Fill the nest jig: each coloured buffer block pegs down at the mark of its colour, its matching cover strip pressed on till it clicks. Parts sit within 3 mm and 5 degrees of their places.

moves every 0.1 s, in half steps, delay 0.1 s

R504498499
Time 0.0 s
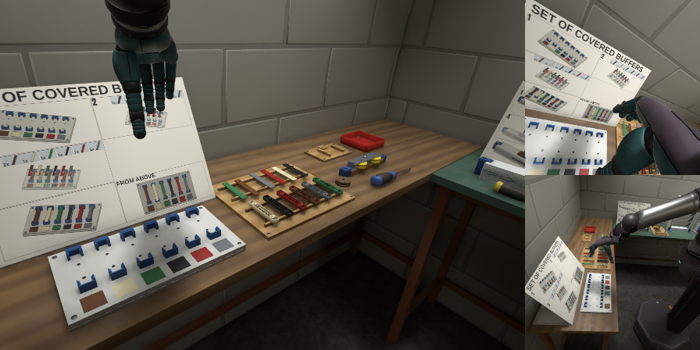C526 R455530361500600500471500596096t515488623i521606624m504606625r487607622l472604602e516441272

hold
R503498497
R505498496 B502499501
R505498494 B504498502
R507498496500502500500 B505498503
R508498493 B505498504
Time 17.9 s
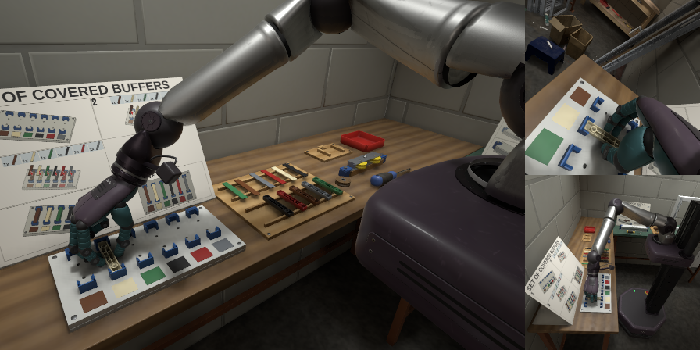C526 R437589355500600500420501439018t515531623i524563625m507564625r490543556l478541551e526487395

R564442540r500499504l500499503e577466530
R592460557500498500500m500501501r500498507l501498506e598474536
R611480568l500500504e616488541
R622492575i500501500r500500504l500500502e626498540
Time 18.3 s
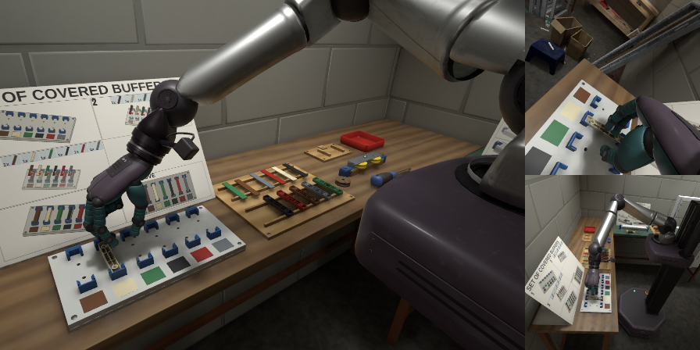C526 R444581360500600501421500439021t515529624i524564625m507564625r490541560l478540554e537482399

R624496576498498501500r500500502l500500502e631504535
R625498578r500500502e631508527
R624500576e635510519
R627500578500498500500r500500502l500500502e634512511
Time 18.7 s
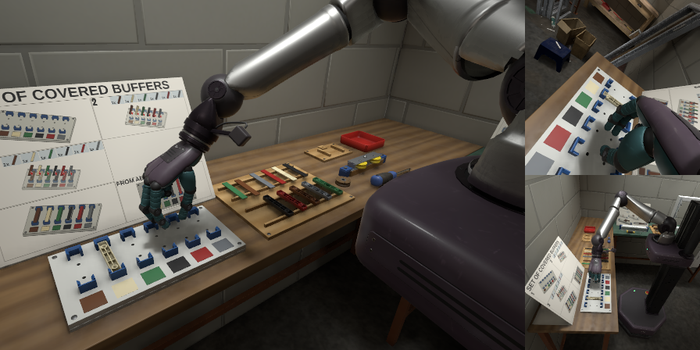C526 R465580374499600500421500439022t515529624i524565625m507565626r490541564l478540558e562482406

R627500578r500499501e634514503
R627498578l501500501e632516495
R627500578499498498500e628518488
R626500576e622518481
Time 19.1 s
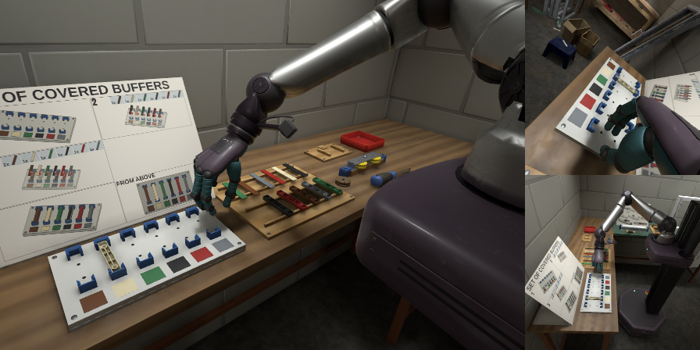C526 R483580385499600500422499438022t515529624i524565625m507565626r490540566l478540559e578484406

R621500573e612518476
R614502571
R596510559
R573522543
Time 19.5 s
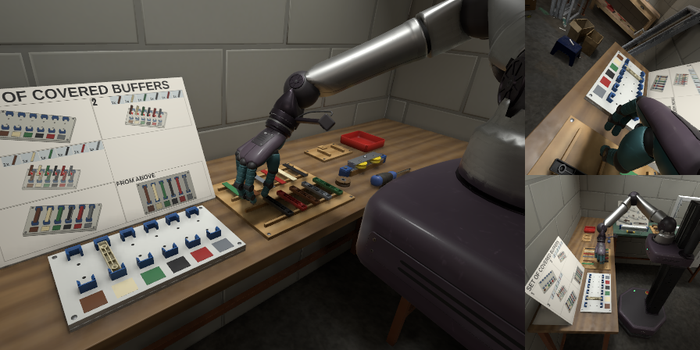C526 R502580397500600500422500437022t515529624i524565625m507565626r490540566l479540559e597486403

R545524526
R525518514
hold
hold
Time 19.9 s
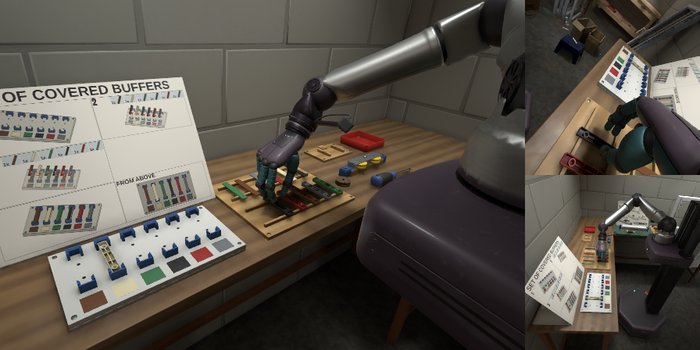C526 R511583403500600500422500437022t515529624i524565625m507565626r490540566l479540559e604489401

hold
hold
R499512498
R499524498
R499532498500498500500
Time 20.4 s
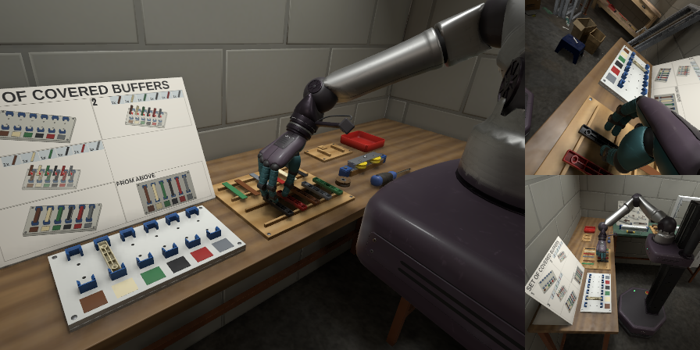C526 R512584403500600500422500437022t515529624i524565625m507565626r490540566l479540559e604489401

R500530500
R499520498
hold
hold
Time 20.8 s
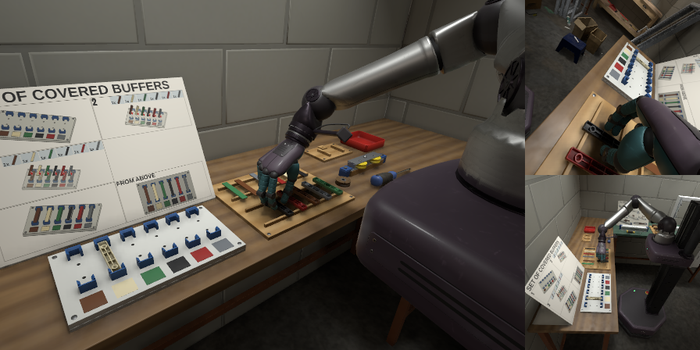C526 R511589404500600499422500437022t515529624i524565625m507565626r490540566l479540559e603493402

Rt500504500i500495500m500494500
hold
Rt500504500i500495500m500494500
Rt500504500i500496500
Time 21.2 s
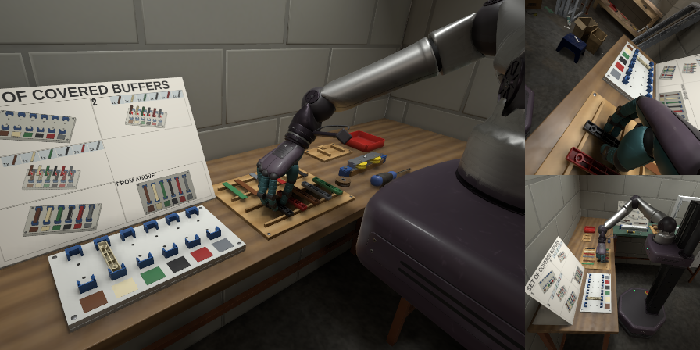C526 R511589403500600500423500437015t515531624i524562626m507561626r490540566l479540559e603493402

Rt500503499i500498499m499498499
Rt500509497i499496498m499495497r500501498l500500499
Rt501515494i498493497m499492496r500500497l500500497
Rt501516495r500500497
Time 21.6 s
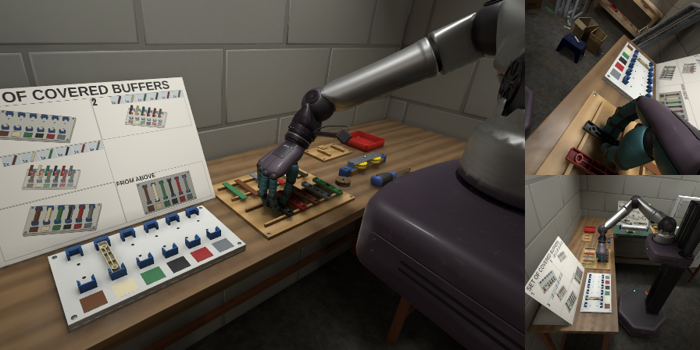C526 R511589403500600500423500437012t515533624i524560625m506559625r490540565l479540559e603493402

R500496500i499492498r500500497l501500498
R499480498t501515495m500492497r500500497l501501498
R497460497r500500497l501501498
R477442484r500500497l500500498
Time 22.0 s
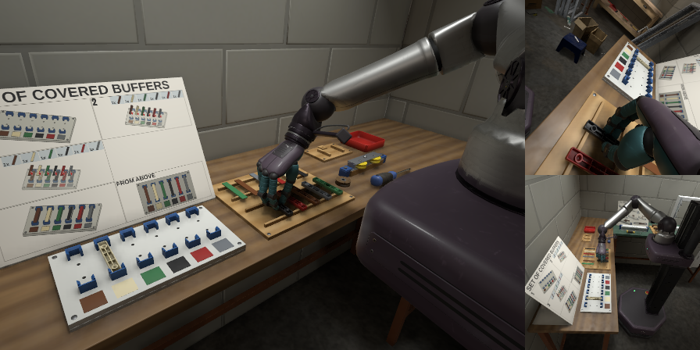C526 R511589404500600500423500437010t515534624i524559625m506559625r490540561l479540556e603492402

R453438468r500501497l500500498
R419452451
R396472437r500501498l500501498e417478522
R381488426e397486526
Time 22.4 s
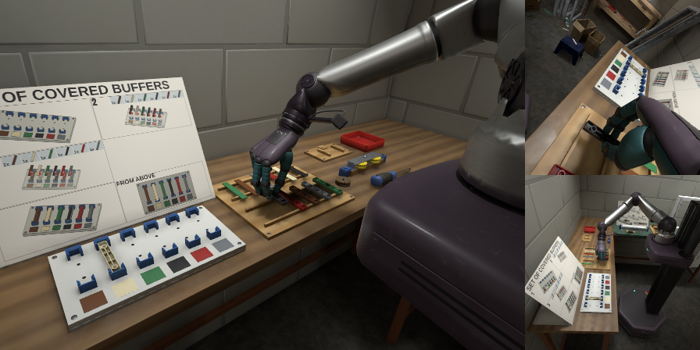C526 R503579399500600500423500437010t515534624i524559625m507559625r490541558l479541553e596485403

R375494422e382490524
R373496420r499501499l500501499e374486518
R373498420501502502500e374490512
R373498422
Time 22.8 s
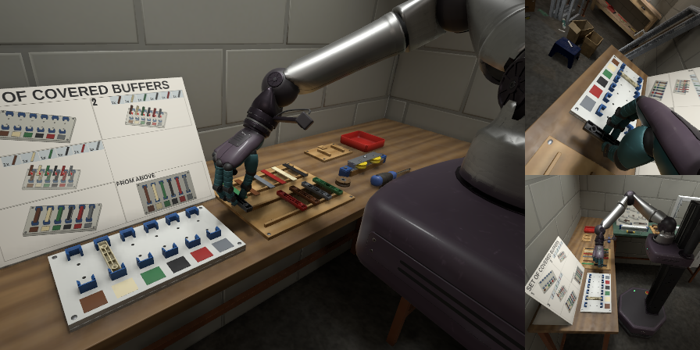C526 R484579387501600500423500437010t515534624i524559625m507559625r490542557l478542551e577483406

R375498422r500501499
R380500425
R391508432
R418522447
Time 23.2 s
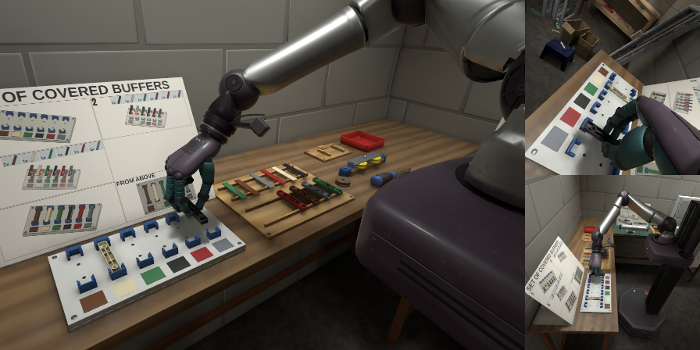C526 R466579377500600500422500437010t515534624i524559625m507559625r490542556l478542551e561483406

R446532464
R474528481
hold
hold
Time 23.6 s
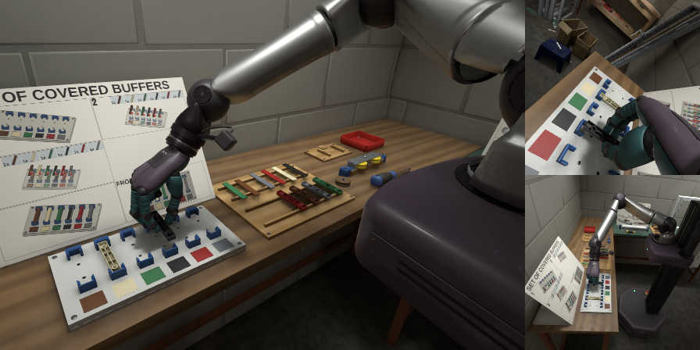C526 R455583370500600500422500437010t515534624i524559625m507559625r490543556l478542551e548485404

hold
hold
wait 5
R503504497510496507500
R503510497521494515500
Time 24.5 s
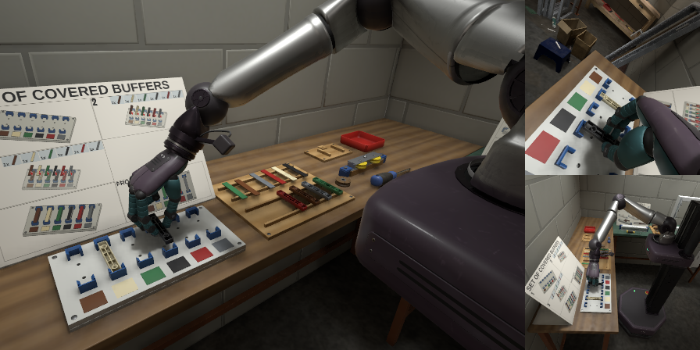C526 R454584369500600500422500437010t515534624i524559625m507559625r490543556l478542551e548485404

R503516495521494515500
R503518497
R505516496
R505510496500500500500
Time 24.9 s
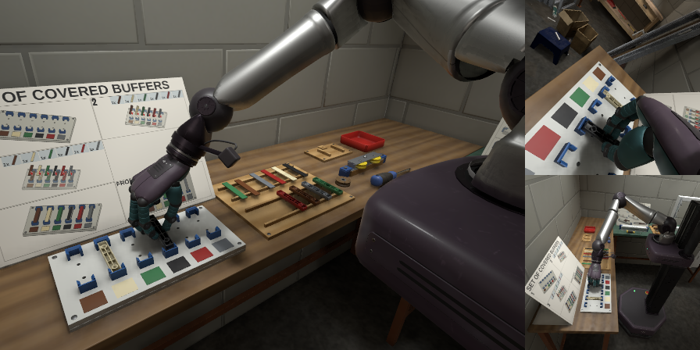C526 R454586369493599509424501435010t515534624i524559625m507559625r490543556l478542551e546482403

R505506494495500497500
R503506497490500495500
R502508499487500491500
R501508502486500489500
